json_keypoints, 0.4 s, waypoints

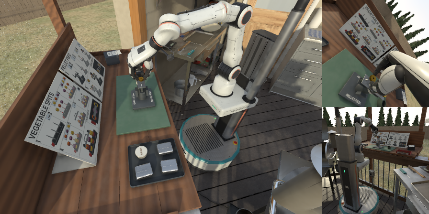R 680 20 1180, -3 -25 -97, 99 -15 1, 11, tips 21 43 176, 22 87 178, 9 64 89, -14 61 80, -31 59 72. Base. Camera 819 696 1649, -25 -66 -71, -94 35 0
{"arm": {"points": [684.0, 50.0, 1295.7, 665.2, 22.1, 1179.5, 695.7, 17.3, 1179.8], "thumb": [20.6, 43.1, 176.5], "index": [22.0, 86.7, 177.8], "middle": [9.5, 63.9, 89.4], "ring": [-14.1, 60.6, 79.8], "little": [-31.2, 59.4, 72.2]}, "base": [0.0, 0.0, 0.000]}

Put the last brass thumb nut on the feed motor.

{"arm": {"points": [684.5, 48.9, 1279.5, 671.0, 20.0, 1163.4, 690.8, 16.9, 1163.6], "thumb": [21.1, 49.0, 175.2], "index": [22.4, 80.4, 176.1], "middle": [9.4, 64.0, 89.7], "ring": [-14.2, 60.7, 80.2], "little": [-30.3, 58.7, 72.3]}, "base": [0.0, -0.1, 0.000]}
